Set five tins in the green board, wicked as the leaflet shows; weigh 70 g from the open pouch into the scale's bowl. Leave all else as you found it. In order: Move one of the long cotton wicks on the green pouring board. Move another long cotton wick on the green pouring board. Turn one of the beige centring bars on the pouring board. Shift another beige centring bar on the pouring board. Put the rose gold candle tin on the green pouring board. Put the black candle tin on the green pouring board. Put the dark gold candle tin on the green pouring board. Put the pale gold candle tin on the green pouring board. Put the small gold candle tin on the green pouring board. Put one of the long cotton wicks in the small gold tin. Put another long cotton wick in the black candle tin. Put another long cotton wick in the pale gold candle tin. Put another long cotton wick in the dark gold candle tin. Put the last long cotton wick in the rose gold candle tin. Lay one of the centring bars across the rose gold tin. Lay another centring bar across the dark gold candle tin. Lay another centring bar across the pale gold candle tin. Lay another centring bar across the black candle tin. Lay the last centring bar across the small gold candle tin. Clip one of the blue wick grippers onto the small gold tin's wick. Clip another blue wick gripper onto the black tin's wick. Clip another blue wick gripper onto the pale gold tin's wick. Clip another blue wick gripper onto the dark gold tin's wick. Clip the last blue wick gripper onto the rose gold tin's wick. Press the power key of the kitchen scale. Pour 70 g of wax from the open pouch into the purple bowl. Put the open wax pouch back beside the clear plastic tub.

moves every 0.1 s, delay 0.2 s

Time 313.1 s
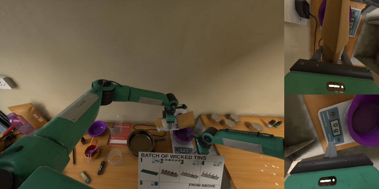C538 R585690334486599502515500599000e637577274 L546660368510599500493500400059e453575348 E518538

hold
hold
hold
hold
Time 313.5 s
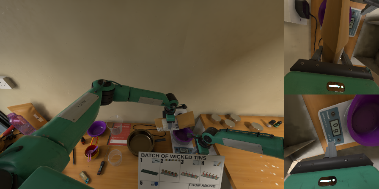C538 R585690334486599502515500599000e637577274 L546660368510599500493500400059e453575348 E518538

hold
hold
hold
hold
